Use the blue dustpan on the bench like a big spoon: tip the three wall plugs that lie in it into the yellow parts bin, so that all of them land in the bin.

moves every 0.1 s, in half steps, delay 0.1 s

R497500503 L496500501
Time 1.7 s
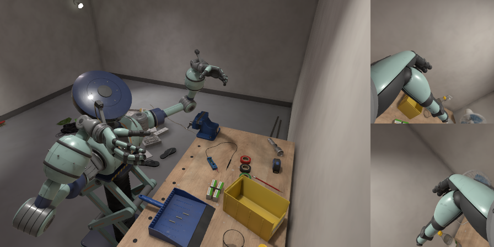C531 R468598395599510499500490401096t515488623i521606624m504606625r487607622e380652377 L533600532480514403402499520096t515512623i521394624m504394625r487393622e502671610

R496494501 L496496501
R496486501e513492499 L497488503e509492486
R497476503e511480498 L499476501e508480488
R497466503e511470498 L496464501e508470490
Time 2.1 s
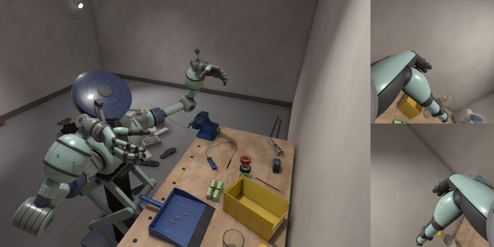C531 R468595395599510499500490401096t515488623i521606624m504606625r487607622e380649377 L533598532480514403402499520096t515512623i521394624m504394625r487393622e502668610

R496458501e511464498 L496458501e508462488
R496450501e514458501 L496450501e509456483
R497450503e517458501 L496450501e511458482
R499454501e516460499 L497454503e511460482
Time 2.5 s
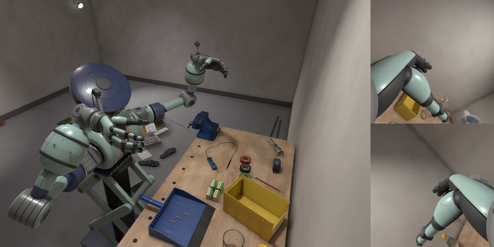C531 R468585395599510499500490401096t515488623i521606624m504606625r487607622e380640377 L533587532480514403402499520096t515512623i521394624m504394625r487393622e502658609

R499452501e513460499 L499454501e509458486
R497458503e511464498 L499458501e508462488
R496460501e511466498 L496460501e508464488
R496460501e511466498 L496460501e508466488
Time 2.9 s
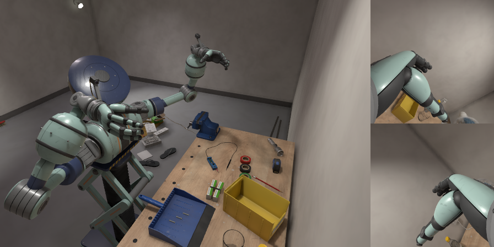C531 R468575395599510499500490401096t515488623i521606624m504606625r487607622e380630377 L533578532480514403402499520096t515512623i521394624m504394625r487393622e502649609

R496460501e513464499 L496460501e508464488
R497462503e511466498 L497462503e508466488
R497460503e513464499 L497460503e509464486
R496458501e513464499 L496458501e509464486
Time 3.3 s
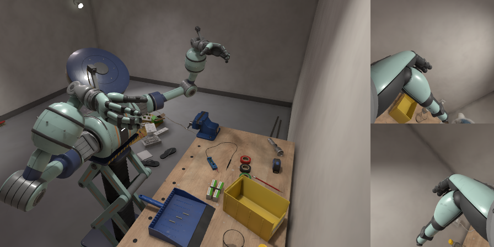C531 R468567395599510499500490401096t515488623i521606624m504606625r487607622e380622377 L533569532480514403402499520096t515512623i521394624m504394625r487393622e502640609

R496458501e514464498 L496458501e509464486
R496456501e513462499 L496458501e509462486
R499460501e513464499 L496460501e508464488
R497464503e513468499 L497462503e508468488
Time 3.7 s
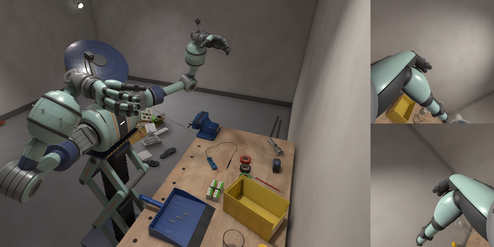C531 R468558395599510499500490401096t515488623i521606624m504606625r487607622e380613377 L533560532480514403402499520096t515512623i521394624m504394625r487393622e502631609

R497464503e513468499 L497464503e509468486
R496464501e513470496 L496466501e509470486
R496466501e510468496 L496468501e508470490
R497476503e507474496 L497476500e505476493
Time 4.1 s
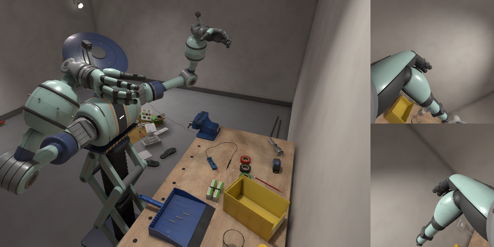C531 R468550395599510499500490401096t515488623i521606624m504606625r487607622e380605377 L533553532480514403402499520096t515512623i521394624m504394625r487393622e502624610

R497486503e510488496 L497486503
hold
L497498503
hold
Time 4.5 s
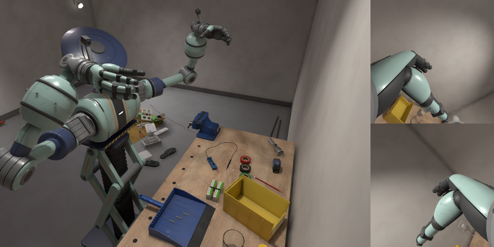C531 R468549395599510499500490401096t515488623i521606624m504606625r487607622e379603377 L533552532480514403402499520096t515512623i521394624m504394625r487393622e501622611

hold
hold
Lt505497501i500497499m500499500
Lt534476501i501487494m500492499r500497499
Lt557446489i503478488m500478495r499488496
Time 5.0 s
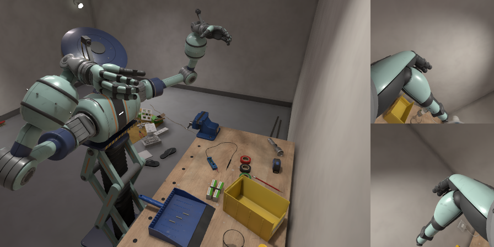C531 R468549395599510499500490401096t515488623i521606624m504606625r487607622e379603377 L533552532480514403402499520096t519510624i521393624m504393625r487393622e501622611

Lt552421469i505469477m500465486r497476488
Lt514413454m500469484r496473484
Lt484435462m501481487r497481487
Lm501490491r498490492
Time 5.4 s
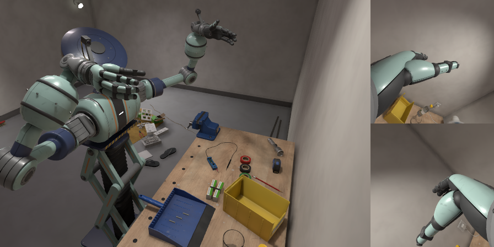C531 R468549395599510499500490401096t515488623i521606624m504606625r487607622e379603377 L533552532480514403402499520044t576419588i526363605m504356611r484366608e501622611

Lt488489493i501497497
Lt496498500i499514507m500507505r500502501
Lt503502502i498538510m500533515r501520510
Lt505505503i497550503m500552509r503543510
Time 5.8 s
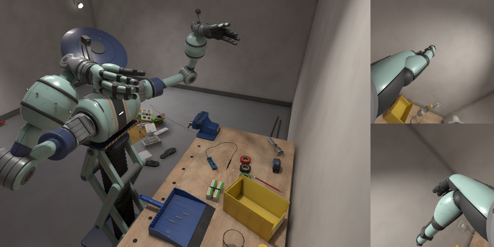C531 R468549395599510499500490401096t515488623i521606624m504606625r487607622e379603377 L533551532480514403402499520021t558399576i525371609m505355610r483363605e501622611

Lt503504503i498538495m500550500r503550500
Lt503504502m500530494r502538492
Lt503502500i500506497
Lt502501500i500503497m500506497
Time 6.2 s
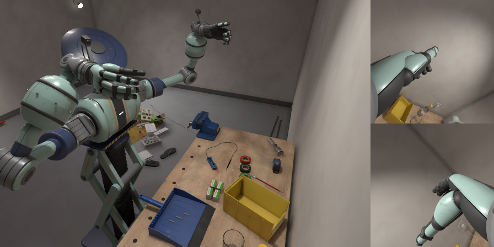C531 R468549395599510499500490401096t515488623i521606624m504606625r487607622e379603377 L533551532480514403402499520000t563403580i523417608m505412614r486418607e501622611

hold
Lm500502498e505502493
Le494494508
Le485486519
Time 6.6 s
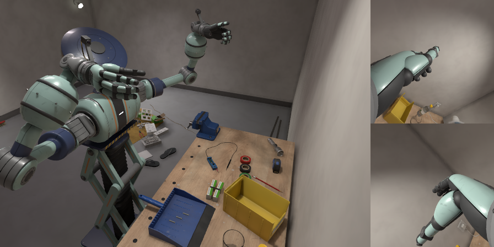C531 R468549395599510499500490401096t515488623i521606624m504606625r487607622e379603377 L533552532480514403402499520000t564404579i523419605m505416611r487421606e500621613

Le485482516
Le488482511
R496498501 Le488486511
Le490480507
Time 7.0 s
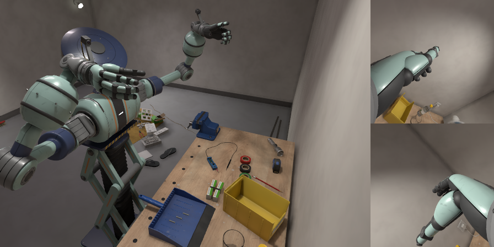C531 R468549395599510499500490401096t515488623i521606624m504606625r487607622e380603377 L533552532480514403402499520000t564404579i523419605m505416611r487421606e494617619

Le491482505
Le494484503
Le494482503
Le496486501
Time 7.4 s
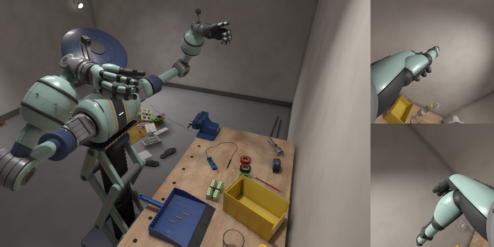C531 R468549395599510499500490401096t515488623i521606624m504606625r487607622e379603377 L533551532480514403402499520000t564404579i523419605m505416611r487421606e489613624

Le494482500
Le496484498
Le499484496
Le499482496
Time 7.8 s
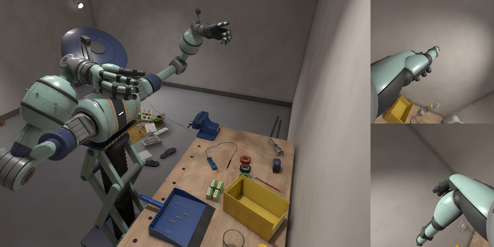C531 R468549395599510499500490401096t515488623i521606624m504606625r487607622e379603377 L533552532480514403402499520000t564404579i523419605m505416611r487421606e485611626

hold
hold
hold
hold
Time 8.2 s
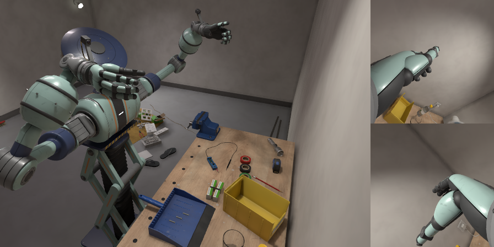C531 R468549395599510499500490401096t515488623i521606624m504606625r487607622e379603377 L533552532480514403402499520000t564404579i523419605m505416611r487421606e484610627

L490512492499504496500
L481530482500508492500
L472550472502514487500
L462564461502520485500
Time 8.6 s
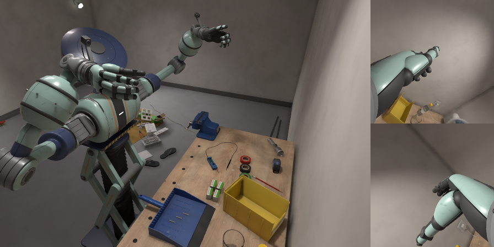C531 R468549395599510499500490401096t515488623i521606624m504606625r487607622e379603377 L530558528475516405404505526000t564404579i523419605m505416611r487421606e483613629

L460576456502522482500e503522503
L458582451502522479500
L457582450502522479500
L456584448501524480500
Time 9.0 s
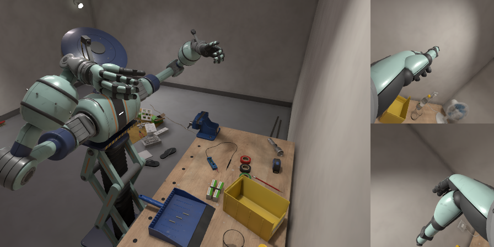C531 R468549395599510499500490401096t515488623i521606624m504606625r487607622e379603377 L521577518462522410411518542000t564404579i523419605m505416611r487421606e481619631

L456582451501524480500
L457584450504524480500
L456584448504524480500
L456582448502522479500
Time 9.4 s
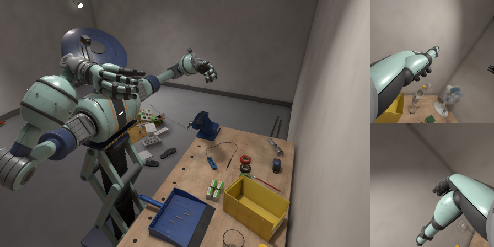C531 R468549395599510499500490401096t515488623i521606624m504606625r487607622e379603377 L511596507450530419424530558000t564404579i523419605m505416611r487421606e484623630

L454582450502522479500e543516464
L454584450502524479500e549518456
L456584448502524479500e553522449
L456582448502524479500e557530443
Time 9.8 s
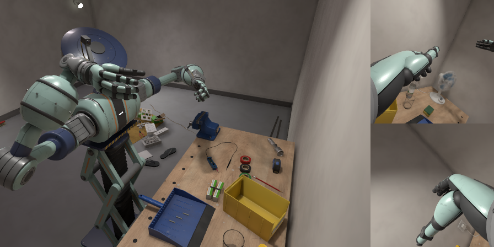C531 R468549395599510499500490401096t515488623i521606624m504606625r487607622e379603377 L502615495442540429441540570000t564404579i523419605m505416611r487421606e490627624

Re516502499 L456582448502524479500e557546438
L454584447502522479500
L454582450502522479500
L453584448502522479500
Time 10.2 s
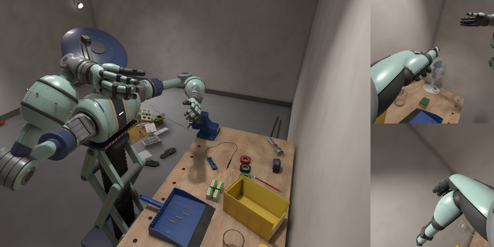C531 R468549395599510499500490401096t515488623i521606624m504606625r487607622e380603377 L492634484437550440461546580000t564404579i523419605m505416611r487421606e500635613

L453582448502522479500
L454582450502522479500
L456584448504524480500e535544417
L454584447502524479500e531540412
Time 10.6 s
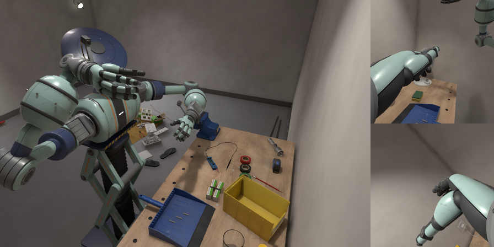C531 R468549395599510499500490401096t515488623i521606624m504606625r487607622e380603377 L482654473436561453484549585000t564404579i523419605m505416611r487421606e507644599

L453582448502522479500
L451580450502522479500
L451582450502522479500
L453582448502522479500
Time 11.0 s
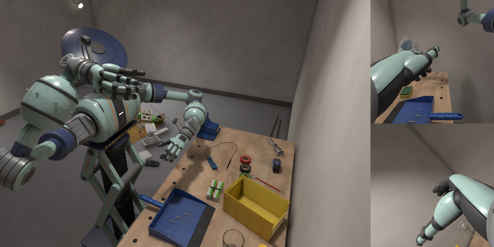C531 R468549395599510499500490401096t515488623i521606624m504606625r487607622e379603377 L473673462439571465507549587000t564404579i523419605m505416611r487421606e511652581

L453584448502520479500e503538408
L453582448502520482500e499534409
L453580448502518482500
L451580450501516483500
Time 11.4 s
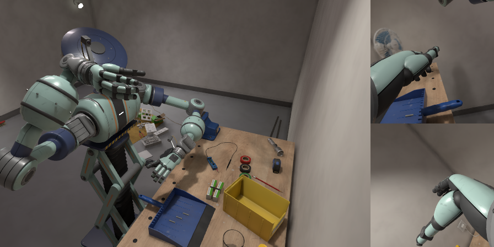C531 R468549395599510499500490401096t515488623i521606624m504606625r487607622e380603377 L463692450445580475528545585000t564404579i523419605m505416611r487421606e511658562

L453576454502514487500
L457566458502510490500
L468548467500506492500
L478532479
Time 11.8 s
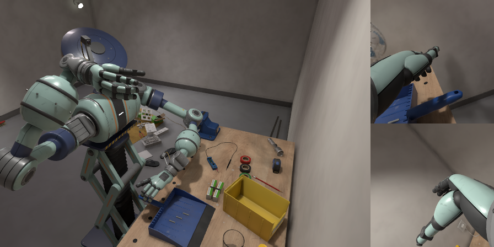C531 R468549395599510499500490401096t515488623i521606624m504606625r487607622e380603377 L455707441450584481538542582000t564404579i523419605m505416611r487421606e507666548

L488514492500502497500
hold
hold
hold
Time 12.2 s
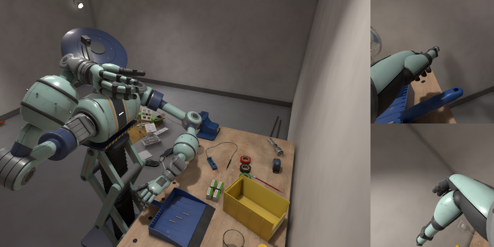C531 R468549395599510499500490401096t515488623i521606624m504606625r487607622e380603377 L454709440450585481540541582000t564404579i523419605m505416611r487421606e506667546

hold
hold
L496498501
L494496503
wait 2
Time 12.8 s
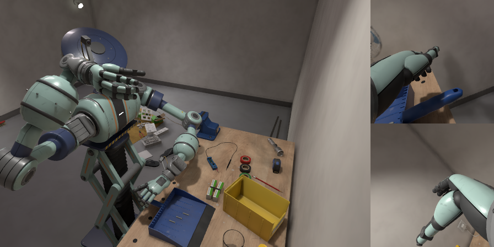C531 R468549395599510499500490401096t515488623i521606624m504606625r487607622e380603377 L453709440450585481540541582000t564404579i523419605m505416611r487421606e506667546

hold
L496516501e490518495
L496536504e483530496
L496550504e476542497
L494556505e473546497
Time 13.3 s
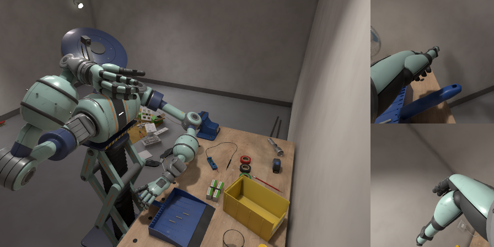C531 R468549395599510499500490401096t515488623i521606624m504606625r487607622e380603377 L453714440451585481540541582000t564404579i523419605m505416611r487421606e504671547

L494554508e474544502
L498546513e477538505
L503532516e483528508
L505520517e488520508
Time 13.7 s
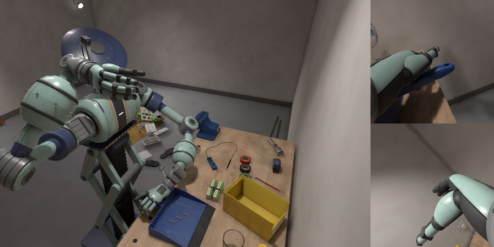C531 R468549395599510499500490401096t515488623i521606624m504606625r487607622e380603377 L453726442450585481539541582000t564404579i523419605m505416611r487421606e500677549

L502510511e491512502
Le493508495
hold
Lt500501501
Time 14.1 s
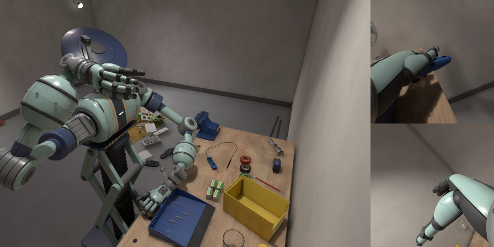C531 R468549395599510499500490401096t515488623i521606624m504606625r487607622e379603377 L454727444450585481540542582000t564404579i523419605m505416611r487421606e500678550

hold
Li500508496m500508496r501509496
Li500513493m500514492r501514492
Li500513493m500514492r501513492
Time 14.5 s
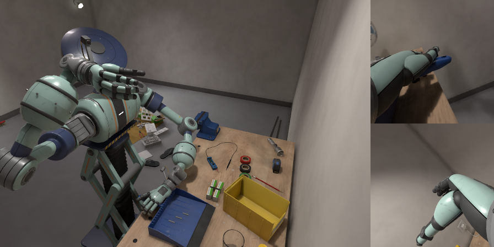C531 R468549395599510499500490401096t515488623i521606624m504606625r487607622e379603377 L454727444451585481540541582000t564404579i523424602m505421609r487426603e500678550

Li499511492m500513491r500512491
Li499509491m500511490r500510490
Li500508490m500509489r500509490
Li500507490m500507489r501507489
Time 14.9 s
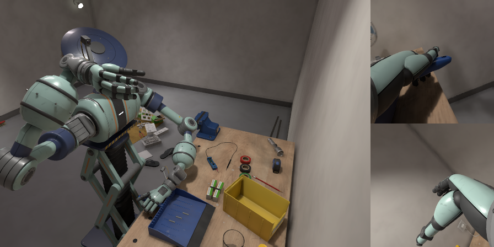C531 R468549395599510499500490401096t515488623i521606624m504606625r487607622e379603377 L454727444451585481540541582000t564404580i522439591m505438596r487442590e500678550

Li500500501m500506489
Lm500507488r500498503
Lm500507488
Lm500506488
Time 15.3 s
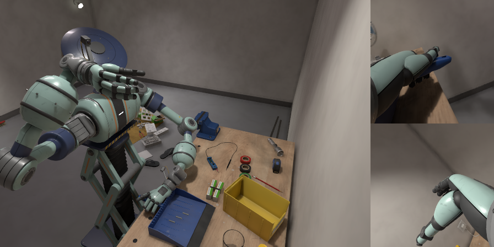C531 R468549395599510499500490401096t515488623i521606624m504606625r487607622e380603377 L454727444451585481540541582000t564404579i522441590m505447581r488446586e500678550

Li500501498m501500500r500501499
Li500502498m500500499
Li500502497m500500498r501502497
Li500503496m500500497r501502497
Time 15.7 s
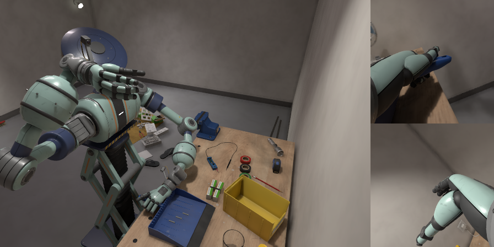C531 R468549395599510499500490401096t515488623i521606624m504606625r487607622e380603377 L454727444450585481540542582000t564404579i522442589m505450578r487446587e500678550

Li500503496m500501497r500502496
L497496500499500499500i500503496
L495488494494502497500m500501496r500502497
L492474488490504495500t500500501i500502497r500502497
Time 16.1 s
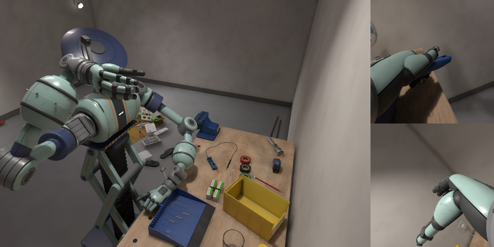C531 R468549395599510499500490401096t515488623i521606624m504606625r487607622e380603377 L454727443451585481540542581000t564404579i522445586m505451577r488447583e500678550

L491458484486504488500i500502497
L494448484484504479500i500502497m500500496r500501497
L501438489484502474500i500502497r500501497e527452489
L506434495485500468500i500502497r500501497e534434490
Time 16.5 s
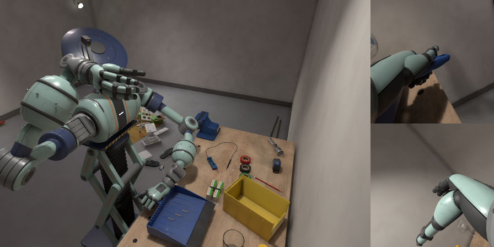C531 R468549395599510499500490401096t515488623i521606624m504606625r487607622e380603377 L454719440458587473547546576000t564403578i522447585m505453577r488449579e504671548

L506434497485500465500i500502497m500500495r500501497e533426489
L503436497486502467500i500502496r500501497e527428489
L500444497486502470500r500501497e519440488
L499454499488500475500i500502496m500500495r500501497e512454489
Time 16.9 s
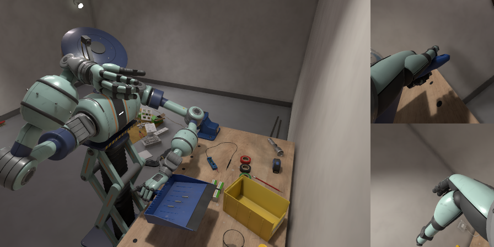C531 R468549395599510499500490401096t515488623i521606624m504606625r487607622e379603377 L457705438478591464557542571000t565403578i522449583m505453577r488451575e511653546

L496464501491500481500r500501497e507472496
L494476503494500487500r500501497e503486497
Li500502496
Lm500500496r500501497
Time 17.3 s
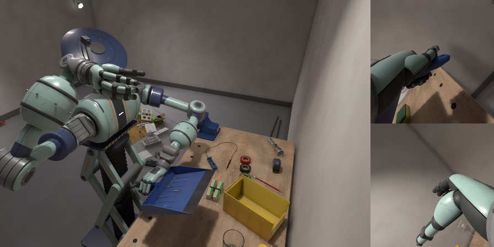C531 R468549395599510499500490401096t515488623i521606624m504606625r487607622e380603377 L458699438488590459562539568000t565403578i522451582m505453576r488452573e512649546

hold
Li500502496
Lr500501497
hold
L493498504
Lr500501497
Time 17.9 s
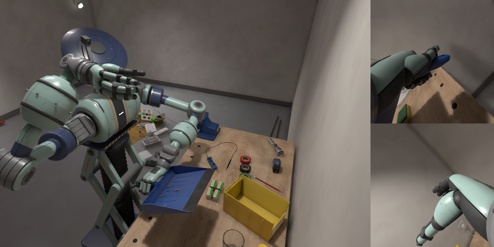C531 R468549395599510499500490401096t515488623i521606624m504606625r487607622e380603377 L458699438488590459562539568000t565403578i522453581m505453576r488453571e512649546

L493498504m500500496
Li500501496
Lr500500497
hold
Rt511507502i500505498m500502500 Li500501496
Rt543532499i502515493m500510498r500506498 Lr500500497
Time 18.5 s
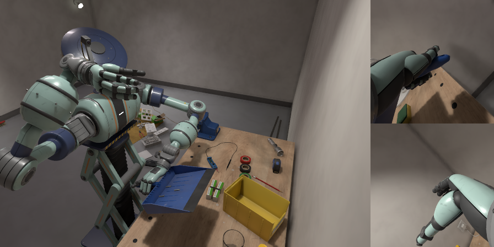C531 R468549395599510499500490401096t515488623i521606624m504606625r487607622e380603377 L458699438488590459562539568000t565403578i522453580m505454576r488454570e512649546

Rt559563483i504530481m500524494r498514495 Lm500500496
Rt544585463i505529479m500538483r496527485
Rt500585453i504523479m500534480r496529480 Li500501496
Rt482554468i502510489m501516488
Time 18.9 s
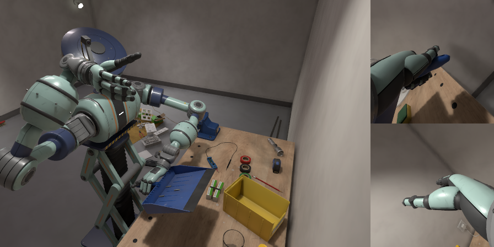C531 R468549395599510499500490401061t580562599i526637605m504640614r485628612e380603377 L458699438488590459562539568000t565403578i522453580m505454575r488454570e512649546

Rt484523486i501503496m501508492r499508493
Rt491506498i501500500m500498501r499502498
Rt495496508i502492508m500467519r500482514
Rt489489513i502484513m500411512r503435520
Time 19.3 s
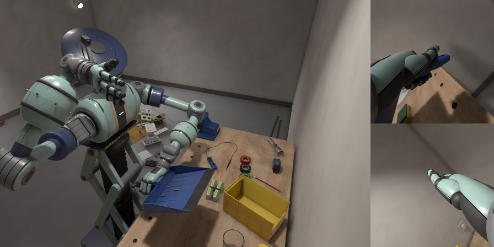C531 R468549395599510499500490401029t560600578i527640601m504648607r483641601e380603377 L458699438488590459562539568000t565403578i522453580m505454575r488455570e512649546

Rt481482515i502480515m501397468r507402487
Rt479484510i501481511m501431440r507420445
Rt484490504i500487506
Rt493498498i500494502
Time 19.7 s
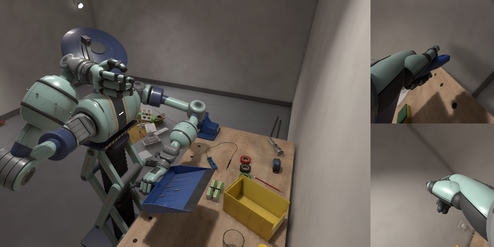C531 R468549395599510499500490401000t537582594i529613621m505540575r490537577e380603377 L458699438488590459562539568000t565403578i522453580m505454575r488455570e512649546

Rt498497500i500499499m500500494
Rt499499500i500501499r500501495
R497506503497498503500t499499500i501503498
R496516504494494505500t500499500i501503498
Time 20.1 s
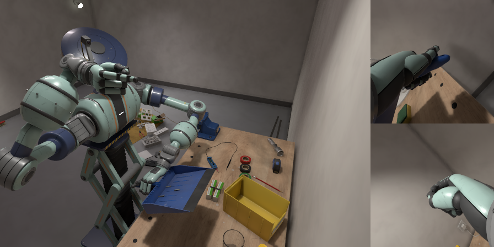C531 R468549395599511499500490401000t533579594i528606624m505540564r490537560e379603377 L458699438488590459562539568000t565403578i522453580m505454575r488455570e512649546

R494528503487488509500t500499500
R493540501482482513500
R493548501481480517500i500504498
R493552504478480517500 Lr500500497
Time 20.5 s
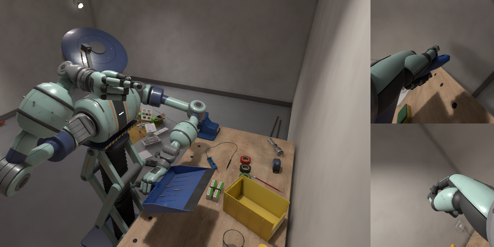C531 R468557396598520507512479403000t533578595i528605624m505540564r490538558e371610375 L458699438488590459562539568000t565403578i522453580m505454575r488455570e512649546

R494552505478478517500
R496552504479478519500
R496554504479478519500
R496554504478478517500
